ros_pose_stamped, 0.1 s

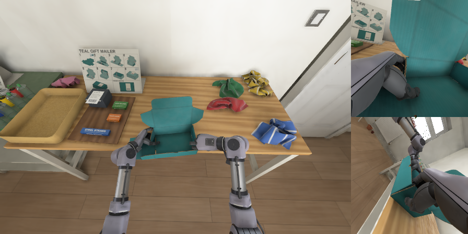R 563 -110 861, 42 30 -86, -6 95 30, 4, tips 14 38 121, 21 56 122, 5 58 123, -12 43 56, -28 40 51. L 629 105 838, 23 -77 -59, -97 -14 -20, 52, tips 19 -16 124, 24 -88 125, 5 -80 125, -11 -40 64, -27 -38 58. Base. Head 0 52. Camera 236 0 1529, 62 0 -79, 0 -100 0
right_pose: {position: {x: 0.5632, y: -0.1096, z: 0.8608}, orientation: {x: 0.004, y: 0.963, z: 0.157, w: 0.218}}
right_gripper: {position: 0.0041}
right_thumb: {thumb_x: 0.0144, thumb_y: 0.0379, thumb_z: 0.1208}
right_index: {index_x: 0.0213, index_y: 0.0556, index_z: 0.1224}
right_middle: {middle_x: 0.0050, middle_y: 0.0585, middle_z: 0.1228}
right_ring: {ring_x: -0.0118, ring_y: 0.0429, ring_z: 0.0560}
right_little: {little_x: -0.0277, little_y: 0.0401, little_z: 0.0511}
left_pose: {position: {x: 0.6288, y: 0.1052, z: 0.8381}, orientation: {x: 0.643, y: -0.619, z: 0.393, w: 0.223}}
left_gripper: {position: 0.0523}
left_thumb: {thumb_x: 0.0195, thumb_y: -0.0163, thumb_z: 0.1238}
left_index: {index_x: 0.0242, index_y: -0.0877, index_z: 0.1254}
left_middle: {middle_x: 0.0050, middle_y: -0.0795, middle_z: 0.1253}
left_ring: {ring_x: -0.0114, ring_y: -0.0405, ring_z: 0.0645}
left_little: {little_x: -0.0272, little_y: -0.0381, little_z: 0.0580}
base: {forward: 0.0000, left: 0.0000, turn_left: 0.000}
head: {pan: -0.001, tilt: 0.907}

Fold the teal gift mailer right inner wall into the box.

right_pose: {position: {x: 0.5623, y: -0.1061, z: 0.8562}, orientation: {x: -0.001, y: 0.965, z: 0.140, w: 0.222}}
right_gripper: {position: 0.0000}
right_thumb: {thumb_x: 0.0195, thumb_y: 0.0639, thumb_z: 0.1084}
right_index: {index_x: 0.0204, index_y: 0.0457, index_z: 0.1179}
right_middle: {middle_x: 0.0050, middle_y: 0.0447, middle_z: 0.1147}
right_ring: {ring_x: -0.0116, ring_y: 0.0425, ring_z: 0.0562}
right_little: {little_x: -0.0275, little_y: 0.0402, little_z: 0.0510}
left_pose: {position: {x: 0.6255, y: 0.1036, z: 0.8322}, orientation: {x: 0.642, y: -0.619, z: 0.392, w: 0.224}}
left_gripper: {position: 0.0585}
left_thumb: {thumb_x: 0.0151, thumb_y: -0.0087, thumb_z: 0.1241}
left_index: {index_x: 0.0241, index_y: -0.0875, index_z: 0.1254}
left_middle: {middle_x: 0.0050, middle_y: -0.0767, middle_z: 0.1257}
left_ring: {ring_x: -0.0114, ring_y: -0.0406, ring_z: 0.0637}
left_little: {little_x: -0.0273, little_y: -0.0382, little_z: 0.0575}
